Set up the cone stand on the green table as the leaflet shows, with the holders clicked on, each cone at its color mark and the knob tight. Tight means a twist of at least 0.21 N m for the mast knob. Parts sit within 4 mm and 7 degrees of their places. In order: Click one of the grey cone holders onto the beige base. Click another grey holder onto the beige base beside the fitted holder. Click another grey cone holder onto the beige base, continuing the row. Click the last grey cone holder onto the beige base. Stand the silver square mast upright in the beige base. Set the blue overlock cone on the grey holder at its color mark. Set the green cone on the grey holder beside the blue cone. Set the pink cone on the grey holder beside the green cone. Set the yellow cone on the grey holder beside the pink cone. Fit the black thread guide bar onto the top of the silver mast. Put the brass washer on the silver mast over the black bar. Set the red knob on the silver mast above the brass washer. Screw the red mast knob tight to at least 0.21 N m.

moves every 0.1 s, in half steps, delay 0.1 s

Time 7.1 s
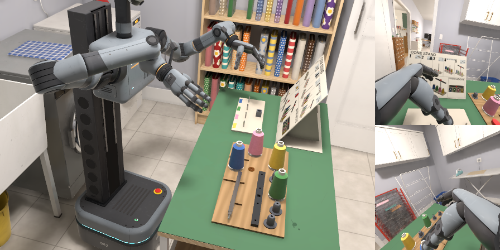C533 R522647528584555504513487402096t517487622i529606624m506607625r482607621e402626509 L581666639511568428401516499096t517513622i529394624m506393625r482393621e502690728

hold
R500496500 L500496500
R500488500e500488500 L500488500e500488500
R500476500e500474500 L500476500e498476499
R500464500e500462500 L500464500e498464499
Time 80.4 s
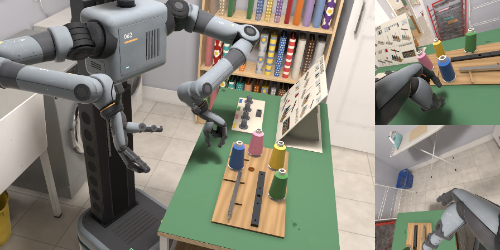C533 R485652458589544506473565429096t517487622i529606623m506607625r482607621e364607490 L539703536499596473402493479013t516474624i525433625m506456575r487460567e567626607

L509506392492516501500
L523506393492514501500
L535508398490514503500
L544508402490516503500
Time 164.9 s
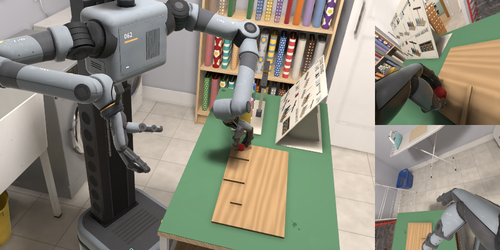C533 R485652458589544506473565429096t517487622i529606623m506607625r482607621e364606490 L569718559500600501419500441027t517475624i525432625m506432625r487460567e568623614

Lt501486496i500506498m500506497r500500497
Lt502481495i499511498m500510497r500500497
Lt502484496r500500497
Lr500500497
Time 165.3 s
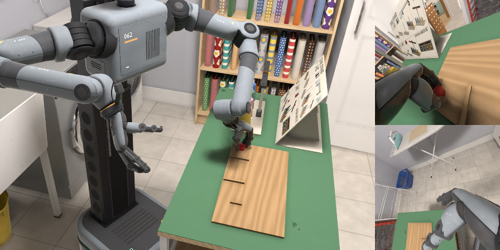C533 R485652458589544506473565429096t517487622i529606623m506607625r482607621e364606490 L569719559500600500419500441023t517473623i525433625m506433624r487459564e568623614

L500496500t501488497i500506498m500506498r500500497
L500476503500498500500t501489497i500505498r500500497
L501452508r500500497
L500432523500494500500
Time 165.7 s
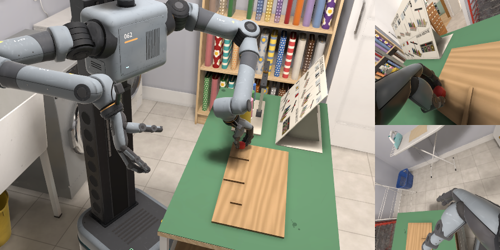C533 R485652458589544506473565429096t517487622i529606623m506607625r482607621e364606490 L569715559500600500420500440024t517473623i525433624m506433624r487459560e568622615

L500418541500490500500t501488497r500499498
L502414555500486500500r500499498
L503418567500484500500t501486497i500506499m500507498
L504418569500482500500t502484496i499507498r500499499
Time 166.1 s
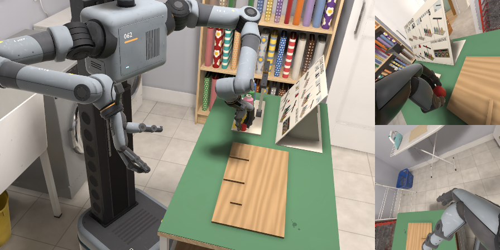C533 R485652458589544506473565429096t517487622i529606623m506607625r482607621e364606490 L569698568500600500425500434024t517473623i525433624m506433624r487459557e569612625

L504418569502482501500i499508498m500508497
L502420568503482500500
L502418568501482498500
L504418569500482500500
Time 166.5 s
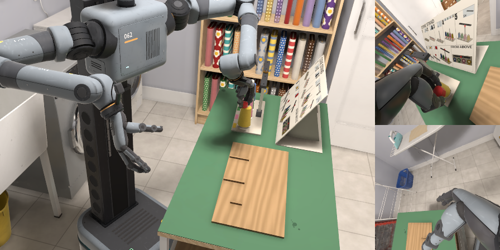C533 R485652458589544506473565429096t517487622i529606623m506607625r482607621e364606490 L570680583501600500434500425023t517473623i525433624m506433624r486458557e565599642

L504420569502482501500
L508422570502482501500
L515426571502480501500
L531436573500478500500
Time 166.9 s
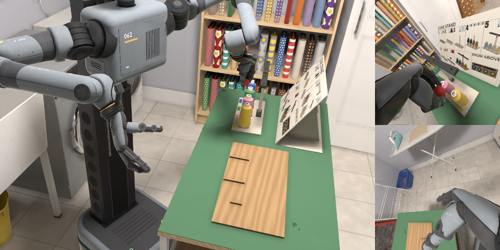C533 R485652458589544506473565429096t517487622i529606623m506607625r482607621e364606490 L571663599500600499445500417023t517473623i525433624m506433624r486458557e553587658

L548450574500476500500
L565470572502472501500t501487497i500506499m500507498r500499500
L577486567500472500500t500490497i500505499m500506498
L581496562500474500500
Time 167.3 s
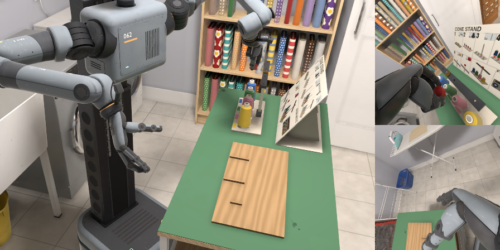C533 R484652458589544506473565429096t517487622i529606623m506607625r482607621e364606490 L583653614500600499462499407024t517473623i525433624m506433624r486457557e540580668

L575500554501478498500t501488497i500506499
L550510537501484498500t501486497m500507498
L525518520501492498500t502484496i500507498m500508497
L509516507501496498500i499508498
